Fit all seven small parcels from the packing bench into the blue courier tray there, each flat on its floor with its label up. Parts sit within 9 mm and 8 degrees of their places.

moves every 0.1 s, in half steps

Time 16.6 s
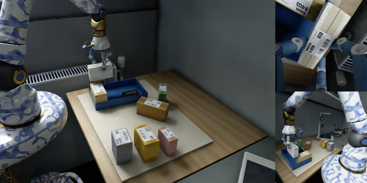C532 R462616499500600501463499593039t500464647i520512645m480512645e417509446

hold
hold
R501504506496502501500
R500508512493504503500
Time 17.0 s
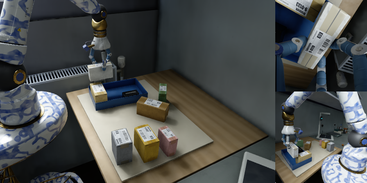C532 R462617499499600499464501593039t500464647i520512645m480512645e417510447

R500510510495504503500
R502510502
R500516498
R500526500
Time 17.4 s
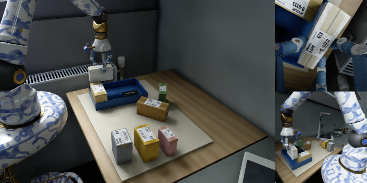C532 R463620500498600498465502594039t500464647i520512645m480512645e418512450

R500536500
R500542498
R500546498
R498546500
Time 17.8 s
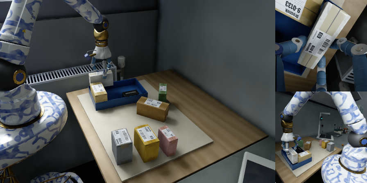C532 R463630500498600498465502594039t500464647i520512645m480512645e421515454

R496544499
R496538499
R496530501
R496520501
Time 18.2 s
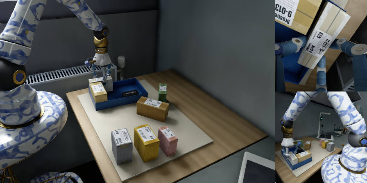C532 R462637500498600498465502594039t500464647i520512645m480512645e423518458

R498512500
R498508498
hold
R500500500
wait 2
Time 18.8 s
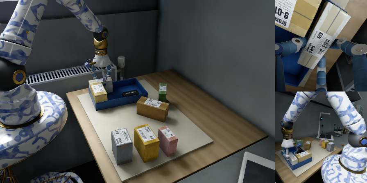C532 R461639500498600498465502594040t500464646i520512645m480513645e423519459

R500502500t500510497i499496499m501495499
Rt500503500i500498500m500498500
Rt500499500i501500500m499500500
R500500500t500499500i502500500m499500500
Rt500499500i502501500m498501500
R500494498t500498500i503501500m497501500
R500478498t500495500i508504501m492504501
R500464500t500489500i517509501m483508501
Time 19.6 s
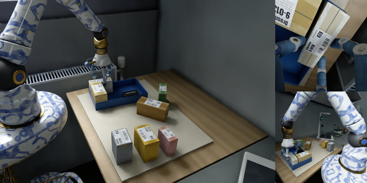C532 R461638500498600498465502594046t500460647i522514645m478514645e423518458

R500460500t500486500i519510501m481510501
R500466500t500484499i519511500m481510500e484488490
R500480500t500483500i517510500m482510500e488494498
R505492497500502498500t500483500i517509500m483509500
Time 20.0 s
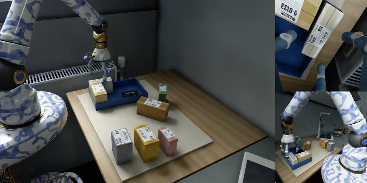C532 R461630500498600498465501594095t500440647i546527647m454527647e420516455

R519500488500506498500t500490500
R536500475500512500500t500497500
R558500459500520500500t500502500
R576500446500526498500t500503500
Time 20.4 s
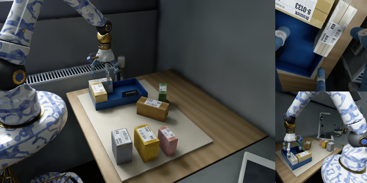C532 R467630496499600498471502596118t500431647i557532647m443533647e423516454

R589500437500532498500i500501500
R596500432500534498500
R596500430498534500500
R596500432498534500500
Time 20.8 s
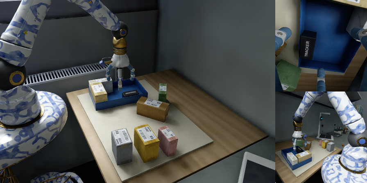C532 R489630481499600498497502600116t500434647i557533647m443533647e432518451

R598498430500534498500
R596498430500534498500e549524492
R596500432500534498500e550530494
R593500435500532498500
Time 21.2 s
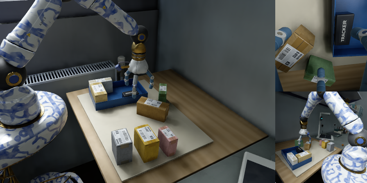C532 R509630466499600499523502597116t500434647i557533647m443533647e444523449

R584500440500528498500
R570500449500524498500
R550500463500518498500
R529500477500512498500
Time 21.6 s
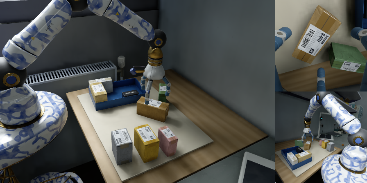C532 R525630454499600499540501591116t500434647i557533647m443533647e454530446

R512500490
hold
hold
hold
R500512502500500498500t500505500i496497500m505498500
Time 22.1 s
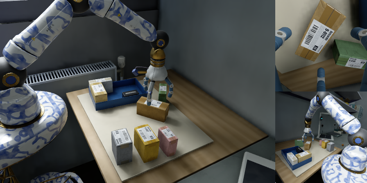C532 R526630453499600499543501591116t500434647i557533647m443533647e455530445

R500528502t500511500i491494500m510495500
R500542502t500511500i490494500m510494500
R500546500t500508500i490494500m510494500
R500536500t500504500i490494500m510494500
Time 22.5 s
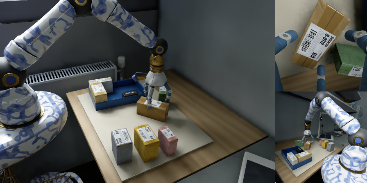C532 R526638454500600499543501591093t500445647i547527647m453527647e457534446

R500520500t500504500i490494500m510494500
R500508500t500505500i490495500m509495500
Rt500507500i496498500m504497500
Rt500510500i496498500m504498500
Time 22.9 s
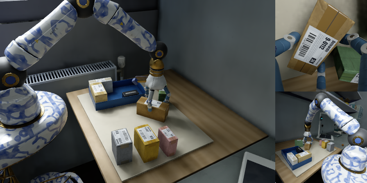C532 R526641454500600499542501591074t500451647i537522647m463522647e458535447

Rt500503499i496497499m505497499
R500496500t500506499i490493498m510493498
R500480500t500509498i485490496m515490496
R498460502t500511499i489492497m511492497
R494434507500508500500t500515498i491492498m511490497
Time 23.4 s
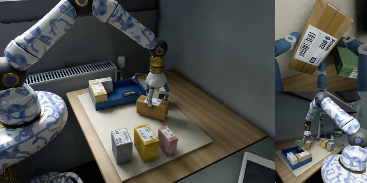C532 R526638454500600499543500590064t500451647i529519646m470520646e456533446

R491414513500518500500t500516498i494492498m507491498e464466505
R483414521500532500500t500514498i495491498m506490498
R477428532500544500500
R473456539500554500500
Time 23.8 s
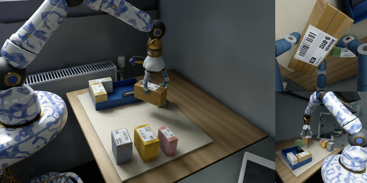C532 R524622457501600500558500581063t500451647i529519646m471520646e448526448

R471482541500558500500i495490498m505489498
R469496543500560502500
R469500543500560502500
R468500545500560500500i497490498m504489497
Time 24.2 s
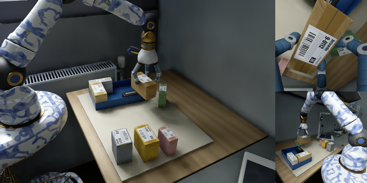C532 R517618466500600499587500549063t500451647i529518646m470519646e442525453

R469498543500560500500
R469498543502562500500e469506530
R469500543500562502500
R466498544500560502500i498490498m503489498
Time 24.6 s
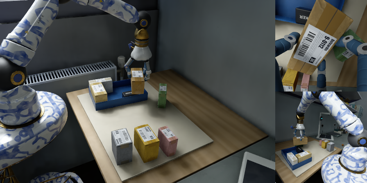C532 R510618477500600499600500500063t500450647i529518646m471518646e435526460

R468498545500560500500
R469500543500560500500
R469500543500562500500
R469498543500560500500
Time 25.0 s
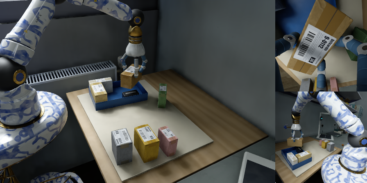C532 R503618487500600499589500455063t500450647i529517646m470518646e429528466

R469498543502560500500
R469498543502562500500e470514528
R469498541500560502500
R472500537500552502500
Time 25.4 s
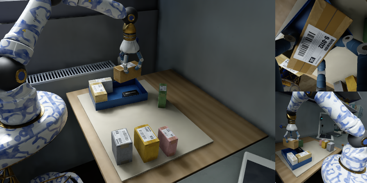C532 R497618495500600500565500424063t500450647i529517646m470518646e422530471

R477500530500544500500
R483498521500532500500
R489498514500520500500
hold
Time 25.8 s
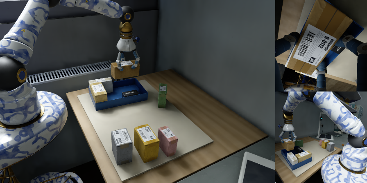C532 R492618501500600499539500408063t500450647i529517646m470518646e419532474

hold
R500498500
hold
hold
R500502498501502496500
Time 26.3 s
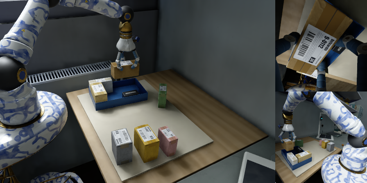C532 R492618501500600500538500408063t500450647i529517646m470518646e419532474

R499508496501504494500
R498510498501504496500
R500510500
R500516500
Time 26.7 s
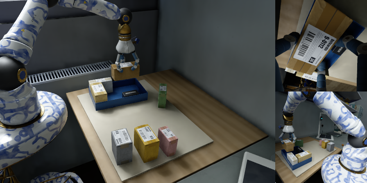C532 R492620501502600500536499407063t500450647i529517646m470518646e418532474

R498524498
R498532500
R500540500
R502544500
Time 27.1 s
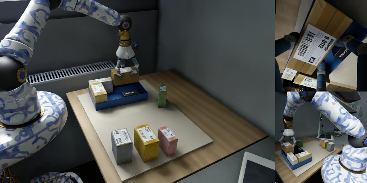C532 R492627501502600500536499407063t500450647i529517646m470518646e419535476

R500542500
R500540502
R499536504
R499528504
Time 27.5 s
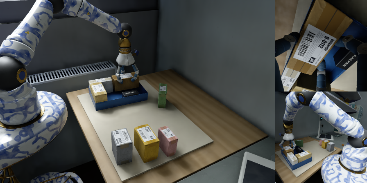C532 R492637502502600500536499407063t500450647i529517646m470518646e420539478

R499520504e500514508
R500512502e498512508
R500506500
hold
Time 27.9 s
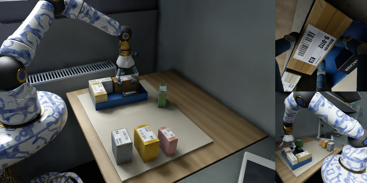C532 R492640502502600500536499407063t500450647i529517646m470518646e421541480

hold
R500502500t500508499i499496499m502495499
Rt500501500i499500500m500500501
Rt500499500i501501500m499501500
R500500500t500499500i502501500m498501500
R500498500t500499500i503501500m497500500
R500494500t500498500i503501500m497501500
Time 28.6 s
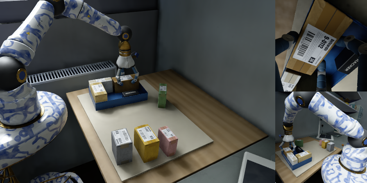C532 R492640502502600500536499407069t500447646i531519646m469520646e421541480

R500478500t500492500i513506500m486506500
R500462500t500487500i519510501m477512500
R500450498t500491500i517509501m482509500
R501448496t500497500m491505500
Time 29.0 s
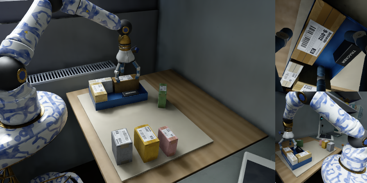C532 R492633502503600500536499407102t500436647i547528647m450529646e419538478

R505466487500506500500t500502500
R512488472500512500500t500504500
R521500449500522502500t500505500
R529500426500530502500
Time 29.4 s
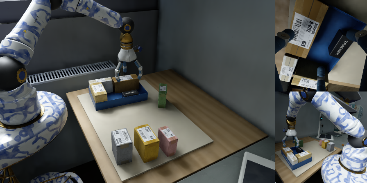C532 R495629494502600500525500403103t500440647i551529647m448530646e420535475

R535498409500536500500
R542498396500542500500e529494486
R543500392502544500500e536500485
R543502392500544500500
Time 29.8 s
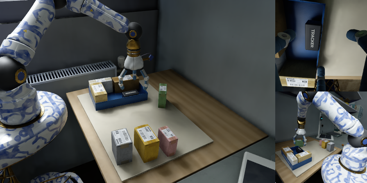C532 R504629472502600501494501400103t500441647i551529647m448530646e427533472

R541500392500544502500
R541500392500544502500
R542498394500544500500
R542498394498544500500
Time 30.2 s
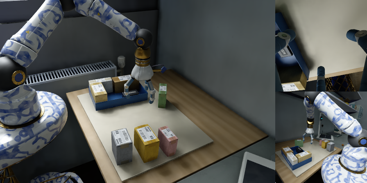C532 R513628448501600501461501408103t500441647i551529647m448530646e438534466

R542500394498544500500e556520477
R543500392500544500500e559524471
R543500392500544500500
R543500392500544500500
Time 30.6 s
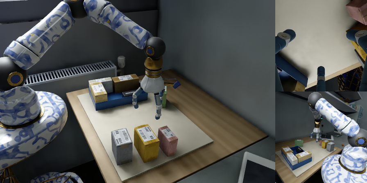C532 R521629428500600500436500423103t500441647i551529647m448530646e450538459

R542498394500542500500
R540500394500542500500
R536500405500538500500
R530500423498532500500e543528460
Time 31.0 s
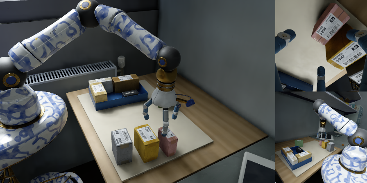C532 R530629403500600501414500449103t500441647i551529647m448530646e463543448

R521500447498522500500e530522473
R513500468500512500500e516512483
R505498485500506500500
hold
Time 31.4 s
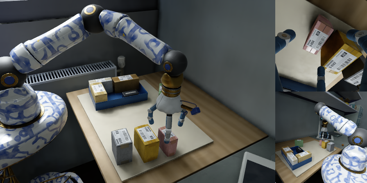C532 R532629397499600500410499457103t500441647i551529647m448530646e468547443

hold
hold
R500500500t500509500i493496500m507496500
Rt500510500
Rt500510500i493496500m507496500
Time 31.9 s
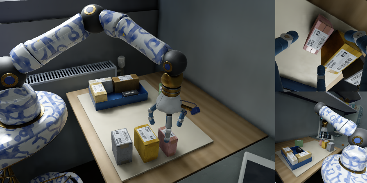C532 R532629397499600500410499457091t500448647i546527647m453527646e468547443

Rt500510500i493496500m507496500
Rt500509500i493496500m506496500
Rt500508500i493496500m506497500
Rt500506500i494496500m505497500
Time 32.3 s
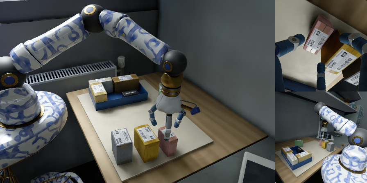C532 R532629397499600500410499457072t500459647i539522647m460523646e468547443

Rm505497500
Rm505497500
hold
hold
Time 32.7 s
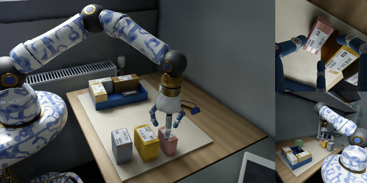C532 R532629397499600500410499457062t500463647i535520647m466520646e468547443

hold
R500510500498500498500
R500522500
R500530500
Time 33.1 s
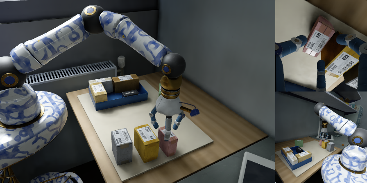C532 R532632397500600499410500457062t500463647i535520647m466520646e468547444

R500534500
R500526500
R500514500
R500506500
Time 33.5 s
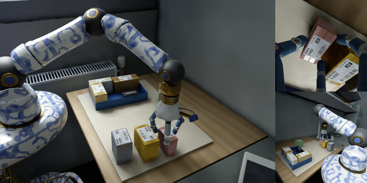C532 R532636397500600499410500457062t500463647i535520647m466520646e469550444

hold
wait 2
Rt500506500i494497500m505497500
Rt500511500i490494500m510495500
Rt500505500i489494500m510494500
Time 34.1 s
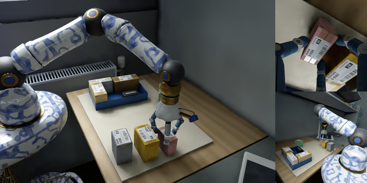C532 R532637397500600499410500457053t500467647i531518647m470518647e469550444

Rt500502499i498499499m501499499
Rt500505497i496497497m503497498
Rt500510496i494495496m506495496
Rt500510497i493493497m508494497
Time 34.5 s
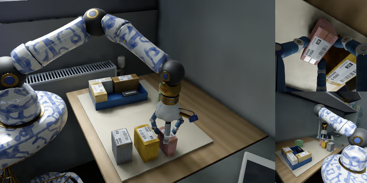C532 R532637397500600499410500457048t500467646i527517646m473517646e469550444

Rt500511497i493493497m508493497
Ri491493497
Rm507494498
hold
R500488500
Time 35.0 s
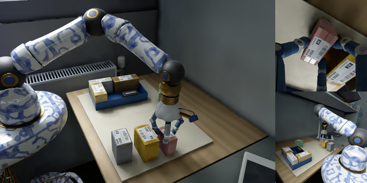C532 R532637397500600499410500457045t500468646i524517645m476517645e469550444

R500470500
R500444500
R500418500
R495408505500498500500e478462499
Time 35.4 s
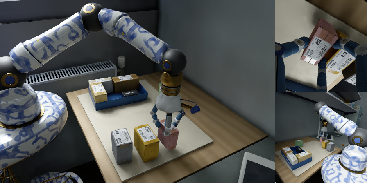C532 R532625397501600499410500457044t500468646i523517645m476517645e467544443

R489410512500492500500i495493498m505493498e475464503
R479430530502482502500
R463462550502470502500
R449484571500458500500
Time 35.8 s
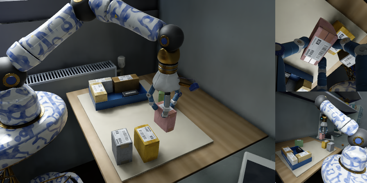C532 R529611402500600500414500448044t500468646i523517645m477516645e459536446

R437494587500450500500
R431500596500444500500e419458547
R429502598500442502500e416462540
R429502596500442502500e417464528
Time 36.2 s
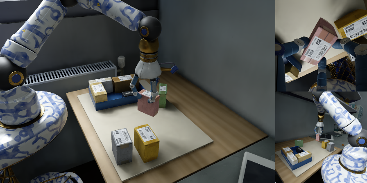C532 R514611424501600500445500417044t500468646i523516645m477516645e441527456

R429504596502442502500e419464518
R429504598502442502500i496492498m504492498e420466510
R429502596502442500500e423470505
R429502598502442500500e427472499
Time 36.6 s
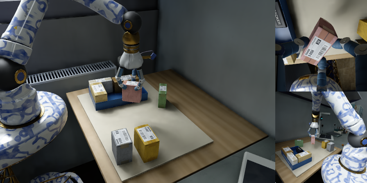C532 R498611445501600501486501401044t500467646i524516645m476516645e423519459

R431502596502442500500
R434504591500446500500
R441504580500452500500
R455502562502464502500
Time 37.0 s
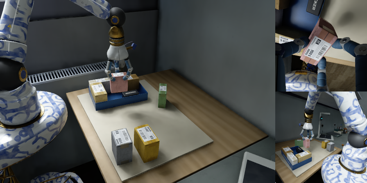C532 R486612462501600501522500402044t500467646i524516645m476516645e410515457

R472500539502476502500
R485500521502488500500
R494500509502496500500
hold
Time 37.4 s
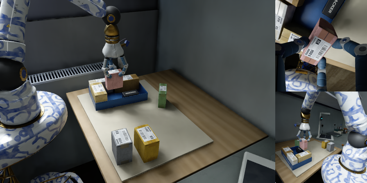C532 R480613470500600502537501407044t500467646i524516645m476516645e408514457

hold
R500504498500500502500
R502510498500498502500
R502518498
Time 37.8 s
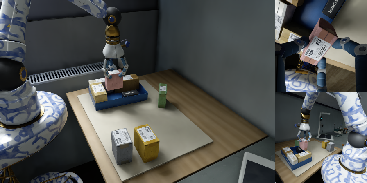C532 R480614470499600502538502407044t500467646i524516645m476516645e409514457

R502526498
R500538500
R500546500
R500548500
